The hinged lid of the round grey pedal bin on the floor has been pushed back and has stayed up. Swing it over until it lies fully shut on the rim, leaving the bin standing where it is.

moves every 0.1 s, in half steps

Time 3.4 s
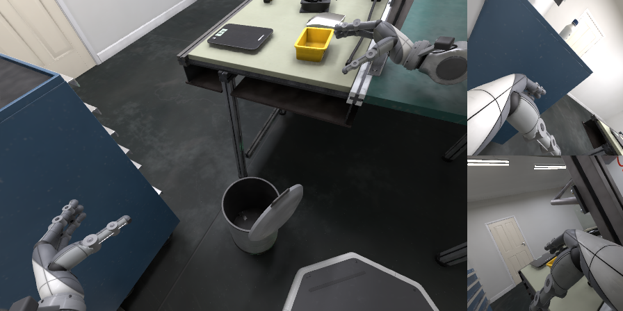C552 R566579397405528513501461592104t509490633i525612635m507613635r489613631e685560325 L426591294528524593596492474104t509510633i525388635m506387635r489387631e508582189

R501498499 L501498499
R501494487 L511498508497502500500
R502490469 L526498525492506500500
R503486450 L543498544486512500500e490506513
R503482433 L562496560477518500500e479506516
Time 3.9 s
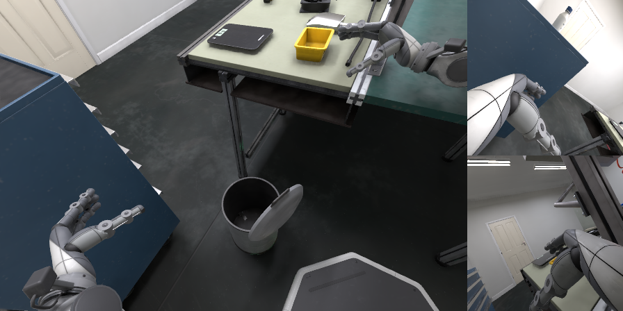C552 R567576389405528513501461592104t509490633i525612635m507613635r489613631e687564319 L433591302534532589594489468104t509510633i525388635m506387635r489387631e508583191

R504480424 L571492568475520500500e477512530
R503478422500500500500 L571490568473520502500
R503478422 L568488565473522502500
R503478422501498499500 L566486561473524502500
R503478422e491526417 L565482557472524503500
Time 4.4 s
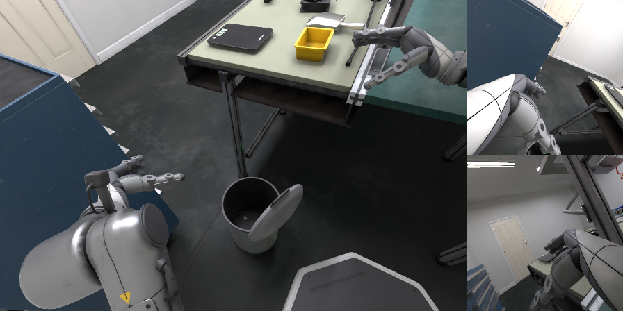C552 R568571368405530512500460592104t509490633i525612635m507613635r489613631e683580290 L453589319549553569587480454104t509510633i525388635m506387635r489387631e500587202

R504478424e493520421 L560480553473524505500
R504478424e493516421 L557480547475524503500
R503478422e491510422 L557478541475524503500
R503478422e494504425 L556476534473524505500
R504478424500498500500 L554474533473524505500
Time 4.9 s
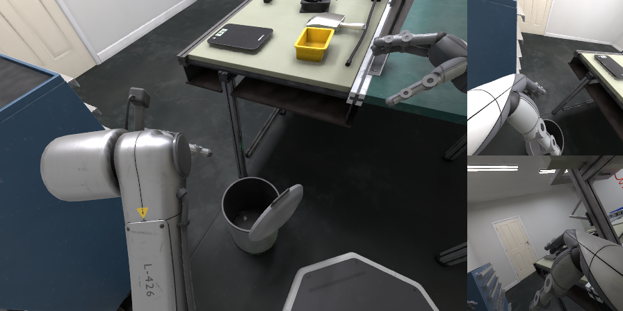C552 R569566350405530513500460592104t509490633i525612635m507613635r489613631e680584267 L467585329558568545577471444104t509510633i525388635m506387635r489387631e482587218

R504480435 L556474529473524505500
R502484449 L554474524475524506500
R501492467 L554474522473524508500
L555472517473524508500e431462581
L557472513473524508500t501496501i500504501m500504500r500504500e417442572
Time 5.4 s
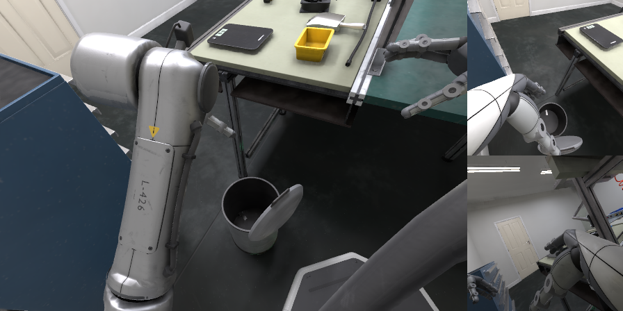C552 R570563338405530512499460592104t509490633i525612635m507613635r489613631e680583255 L483578335559580511566459437104t509510633i525388635m506387635r489387631e464580239

R501498499 L558474509475524506500t500494501i500503501m500502500r500506500e415430574
L561474503475522506500t500482503i500510502m500506500r500506500e424426576
L562476499473522508500t500499500i500502500m500502500r500501500e435422585
L564476497473524508500t500500499i500503499m500505500r500503500e449422590
L566476494473524508500t500503498i500500499m500505500r500505500e464424595
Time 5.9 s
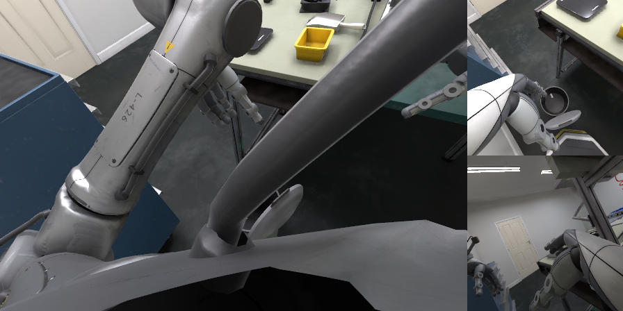C552 R570563338405530512499461592104t509490633i525612635m507613635r489613631e680583256 L500572335551583479557448436091t510502634i525395636m506394635r489394631e445561260

L571478490473522508500t501496499i500505499m500508500r500509500e476424599
L575482489472520509500t501497500m500505500r500505500e491428602
L568484487476518508500t501495500i500504500m500505500r500505500e502436590
L554488488482514505500t500497500i500501500m500501500e506450569
L534492491487508502500t500487501i500507501m500504500e501466542
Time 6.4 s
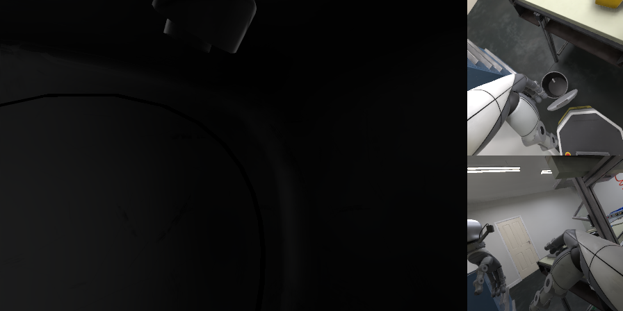C552 R570563338405530512499461592104t509490633i525612635m507613635r489613631e681583256 L515569331539580454552440439079t511496634i525401635m506402635r489403631e443543284

L515496495496504499500t500499500i500502500m500502500
Lt500496500i500502500
Lt499504499
L501498499
hold
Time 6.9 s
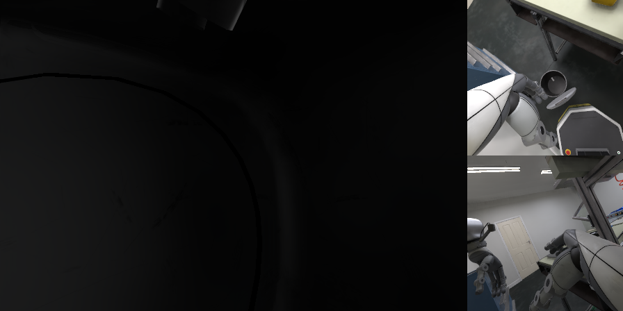C552 R570563338405530512499461592104t509490633i525612635m507613635r489613631e681583256 L516569331540579453551439439074t511494634i525404636m506404635r489403631e443541286

hold
L503498497
hold
R503498497
L501498499
hold
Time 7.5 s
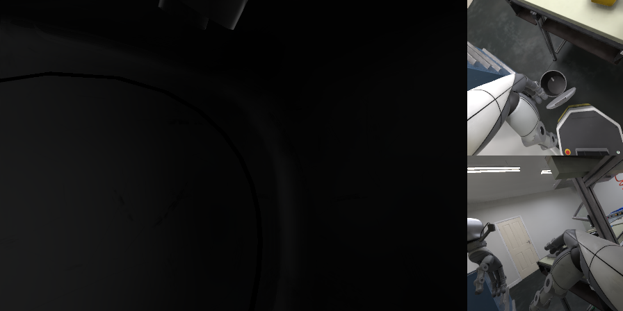C552 R570563338405530512499461592104t509490633i525612635m507613635r489613631e681583256 L516568331540579453551439439075t511494634i525404636m506404635r489403631e443541286

R500500497
R500504497e496508499 L501502499
R501512499e496516499 L501512499e501512501
R500520500e497524500 L501520499e501522501
R500528500e497532503 L500528497e501530501
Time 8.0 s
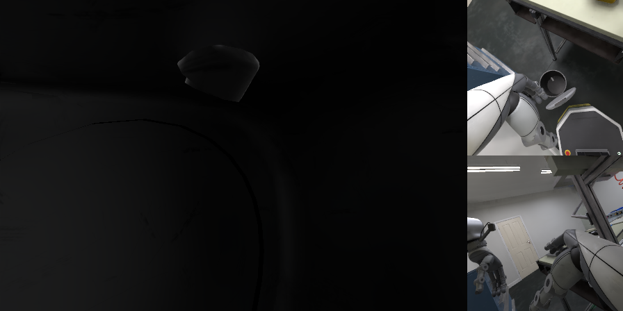C552 R570567338405530512499460592104t509490633i525612635m507613635r489613631e681586255 L517572331540579453551439439075t511494634i525404636m506404635r489403631e443544287

R500536497e499540501 L500536497e500538500
R500544497e501542501 L501544499e500544500
R501550499e507538504 L501548499e501546499
R501548499e506538506 L501548499e501546499
R501542499e503540503 L501544499e501544499
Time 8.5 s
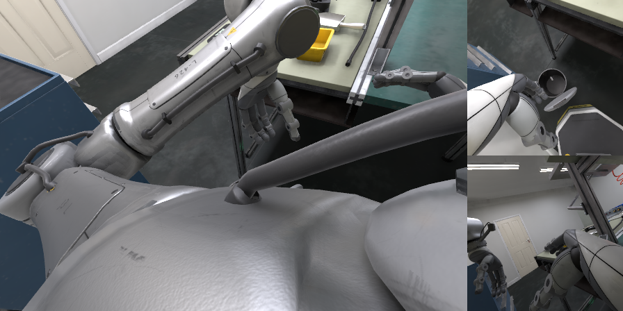C552 R570580338405530512499460592104t509490633i525612635m507613635r489613631e682596256 L517585331540579453551439439075t511494634i525404636m506404635r489403631e443555286

R500540497e500542503 L500540497e500542500
R500540497e499544501 L500538497e500540500
R500540497e497544500 L500540500e501542501
R501540499e499542501 L500542500e501542501
R501538499e499542501 L501540499e501540501
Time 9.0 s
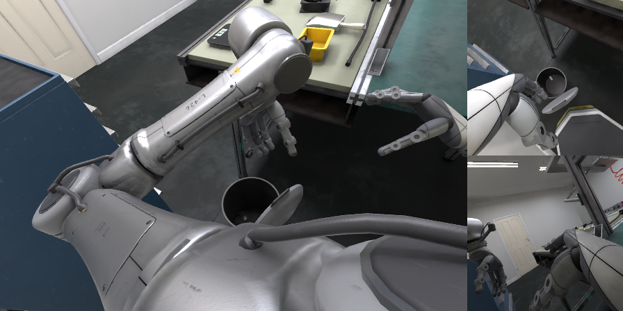C552 R570591338405530512499461592104t509490633i525612635m507613635r489613631e682608256 L516597331540579453551439439075t511494634i525404636m506404635r489403631e443567286

R501540499e500542503 L500540497e501542501
R499540499e499544501 L500538497e501542501
R499540499e499542501 L501540499e501542501
R501538499e499540501 L501538499e501540501
R501538499e499542501 L501538499e500540503
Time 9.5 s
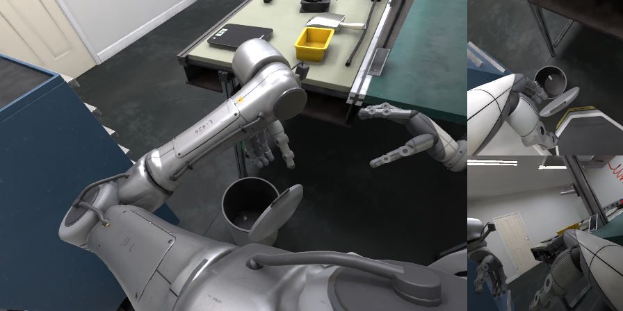C552 R570602338405530512499461592104t509490633i525612635m507613635r489613631e682619256 L517608331540579453551439439075t511494634i525404636m506404635r489403631e443578286

R501540499e499544501 L501538499e500540503
R501542499e499544501 L499540499e500542500
R501542499e499544501 L499542499e500544500
R500540497e497544500 L501542499e501544501
R499542499e499542501 L501542499e501542501
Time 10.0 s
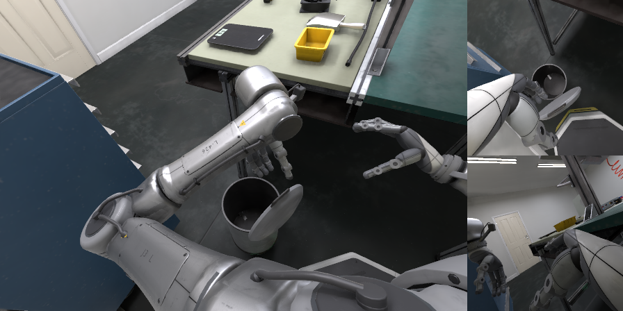C552 R570614338405530512499461592104t509490633i525612635m507613635r489613631e682631256 L517619331540579453551439439075t511494634i525404636m506404635r489403631e443590286

R500540500e500540503 L501540499e501540501
R501536499e499540501 L500538497e501540501
R501536499e497542500 L501536499e501540501
R501540499e499542501 L501538499e501540501
R501540499e499542501 L500540500e501540501
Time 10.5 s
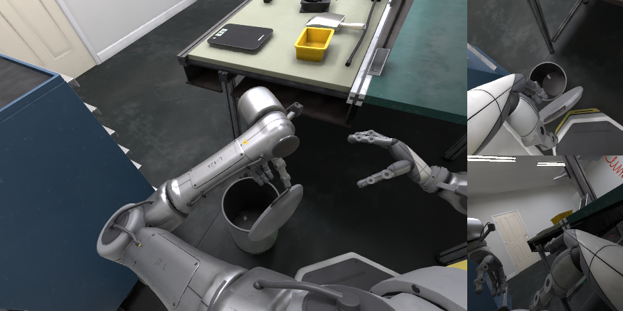C552 R570625338405530512499461592104t509490633i525612635m507613635r489613631e682642256 L517630331540579453551439439075t511494634i525404636m506404635r489403631e443601286

R500540497e499542501 L499540499e500540500
R499536499e494544500 L500534497e500538503
R500526500e489546497 L501526499e500534506
R501518499e493534499 L500518500e500524506
R501510499 L501510499e500512503
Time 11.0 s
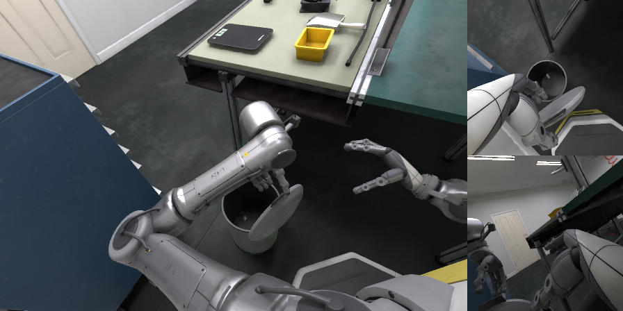C552 R570633338405530512499461592104t509490633i525612635m507613635r489613631e680653255 L516638331540579453551439439075t511494634i525404636m506404635r489403631e443611287

Le501504501
hold
L499500499
hold
hold
L508528489e494496492
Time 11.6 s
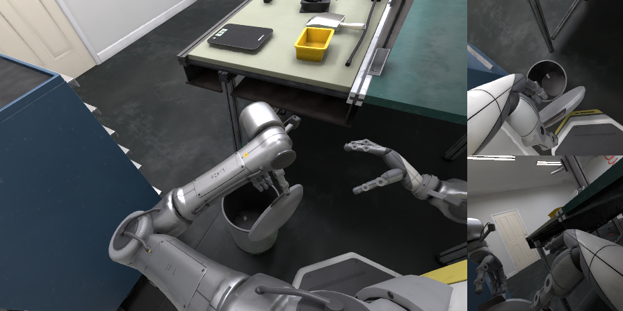C552 R570633338405530512499461592104t509490633i525612635m507613635r489613631e680653255 L516638331540579453551439439075t511494634i525404636m506404635r489403631e443611287

L512558479499500501500e486488486
L505560486e483482486
L494546503500498500500t500497500i500501500m500502500r500502500e486482492
L481518520t501496500i500504500m500504500r500504500e487480496
L471492533t501489500i500505500m500503500
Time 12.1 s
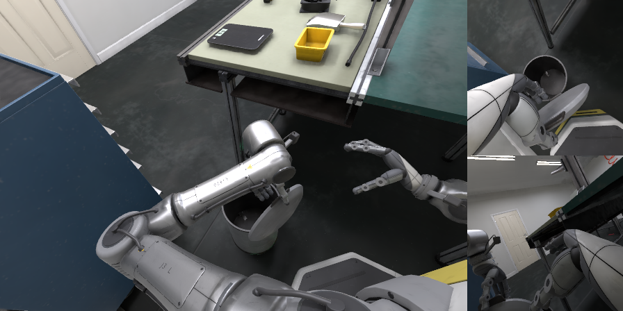C552 R570633338405530512499461592104t509490633i525612635m507613635r489613631e680653255 L517651329539579452551438440073t511493634i525404636m506405635r489404631e439607284

L460484547501500499500t500499500i500500499m500501500r500501500
L453492557t500498500i500501500m500501500r500502500
L446500565500500500500t499503500r500501500
L442508569t500502500i500501500
L441516570500498500500
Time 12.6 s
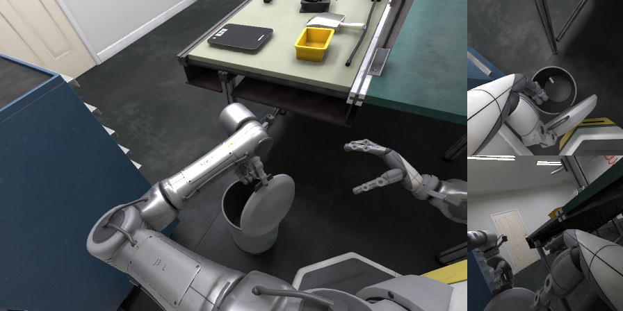C552 R570633338405530512499461592104t509490633i525612635m507613635r489613631e680653255 L503649346540578452550437440067t512491634i525408635m506407635r489407631e438602286

L442528569
L447546563500500500500
L453560557t500499500
L460570550
L467578546
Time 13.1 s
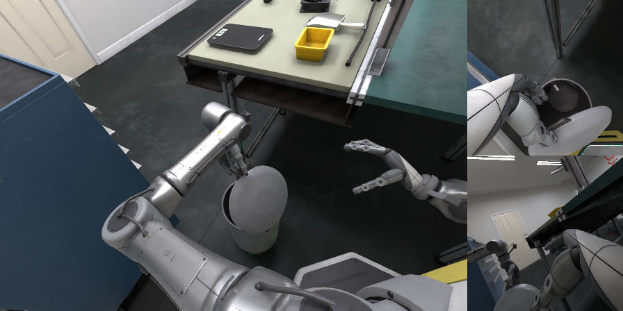C552 R570633338405530512499461592104t509490633i525612635m507613635r489613631e680653255 L488663363541577451550436442067t512491634i525408635m506407635r489407631e442605291

L470584543
L472586537501500501500
L478588532
L482588527
L486582520
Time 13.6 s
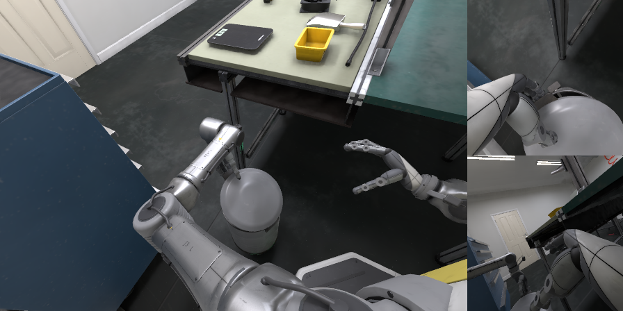C552 R570633338405530512499461592104t509490633i525612635m507613635r489613631e680653255 L481686373541576450549435442067t512491634i525407635m506407635r489407631e452614298

L490572513
L493556507501498501500
L497540503
L500526503503500500500
L501518501i500501501
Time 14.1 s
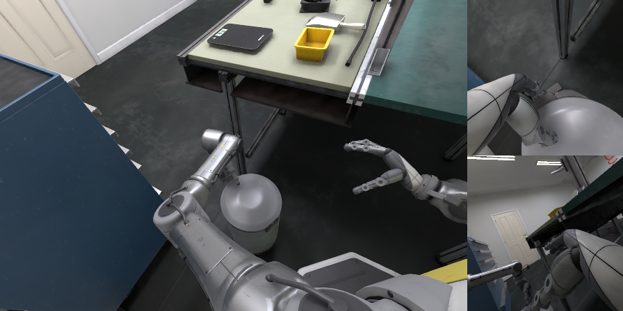C552 R570633338405530512499461592104t509490633i525612635m507613635r489613631e680653255 L479700376542576450549435442067t512491634i525407635m506407635r489407631e459619301

L503510500e506500506
L501508499
L499506499
L501508499
L501506499
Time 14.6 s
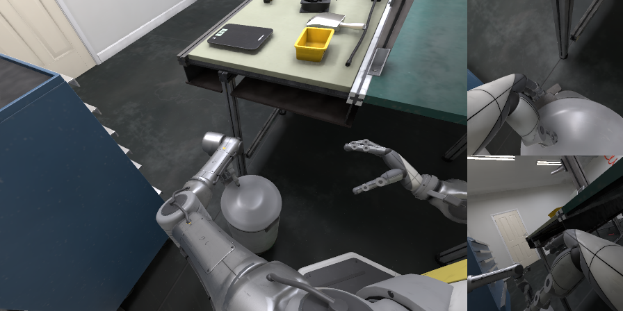C552 R570633338405530512499461592104t509490633i525612635m507613635r489613631e681653255 L479703376542576451549436442067t512491634i525407636m506407635r489407631e460619301

L501506499i500501499
L501506499500500500500i500502499
L500506500499500499500
Li500499500
hold
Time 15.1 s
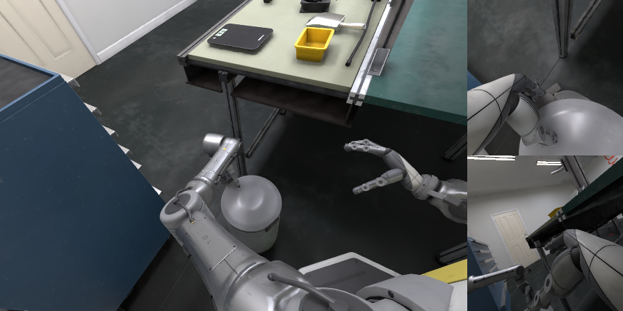C552 R570633338405530512499461592104t509490633i525612635m507613635r489613631e681653255 L479705376542576450549435442066t512491634i525409635m506407635r489407631e462620302

hold
L490498507504500504500t500503500i500497500m500497500r500497500
L482494519509500508500t500501500i500498500m500499500r500498500
L476482527514500514500t499504500i500496500m500496500r500495500
L477468530520500517500t500501500i500499500m500499500r500499500
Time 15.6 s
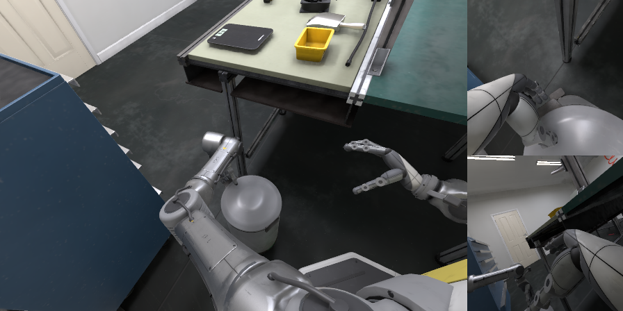C552 R570633338405530512499461592104t509490633i525612635m507613635r489613631e681653255 L475704380537581455553441438071t512492634i525405635m506406635r489405631e461619302

L478442526522500518500t499504500i500496500m500496500r500496500
L483416517520500517500t500501500i500499500m500499500r500499500
L493400507519500515500t499504500i500496500m500496500r500496500e450462474
L501394499519500515500t499507500i500494500m500494500r500494500
L507392490516500512500t498510500i500491500m500490500r500491500
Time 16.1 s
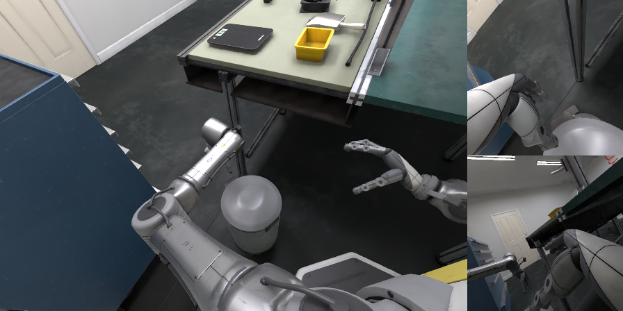C552 R570633338405530512499461592104t509490633i525612635m507613635r489613631e681653255 L471685385524592470560462430079t511496634i525401635m506401635r489400631e449611296

L512396484513500510500t498510500i500493501m500489500r500490500
L514412483510500507500t499508499i500494500m500491500r500491500
L512434484506500506500i500494499
L508464491
L503486497t500501500m500499500
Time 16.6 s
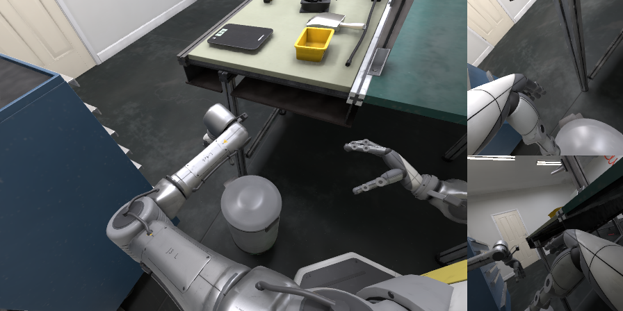C552 R570633338405530512499460592104t509490633i525612635m507613635r489613631e681653256 L474663382516597481563475427104t509509633i525388635m506388635r489387632e443605292

hold
hold
hold
hold
hold
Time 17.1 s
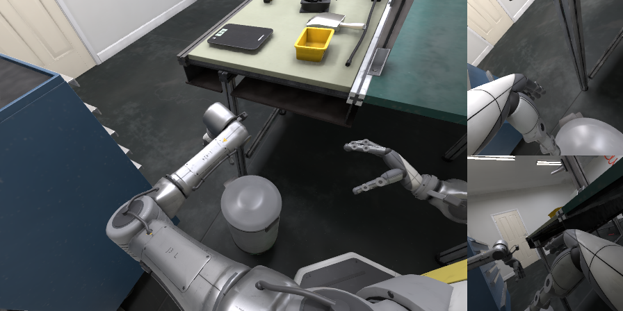C552 R570633338405530512499461592104t509490633i525612635m507613635r489613631e681653255 L474662382517597480563474427104t509510633i525388635m506388636r489387632e443605292

hold
hold
hold
hold
hold
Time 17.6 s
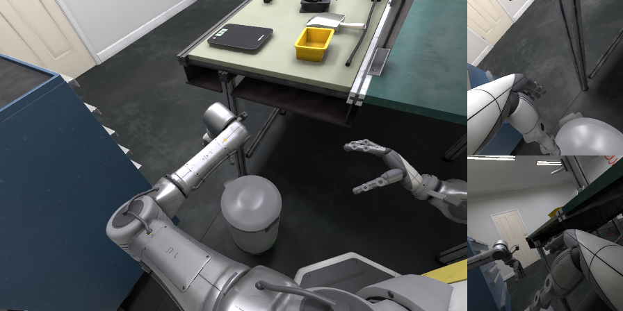C552 R570633338405530512499461592104t509490633i525612635m507613635r489613631e681653255 L474662382517597480563474427104t509510633i525388635m506388636r489387632e443605292

done
